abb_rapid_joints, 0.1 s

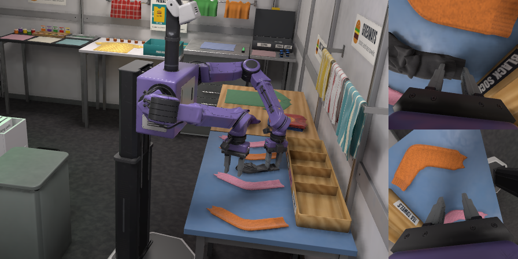R joints 130 63 46 128 -56 -88 0, 399 -241 943, 0 0 -100, -99 13 0, 42. L joints 100 29 56 90 -57 -72 16, 518 134 823, -4 -2 -100, 85 53 -4, 40. Torso joints 744. Base. Camera 637 -1746 1709, -24 90 -37, 96 28 6
T_ROB_R: MoveAbsJ [129.6,63.1,46.0,128.2,-55.7,-88.1,0.3], vmax, fine, tool0;
T_ROB_R: g_MoveTo 41.6;
T_ROB_L: MoveAbsJ [99.9,28.8,55.7,89.7,-57.2,-72.3,16.3], vmax, fine, tool0;
T_ROB_L: g_MoveTo 40.4;
Set_torso [744.5];
Set_base [0.0,0.0,0.0];

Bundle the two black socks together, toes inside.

T_ROB_R: MoveAbsJ [129.4,63.1,46.0,128.2,-55.8,-87.9,0.2], vmax, fine, tool0;
T_ROB_L: MoveAbsJ [98.7,29.2,56.6,89.3,-58.3,-72.5,16.4], vmax, fine, tool0;
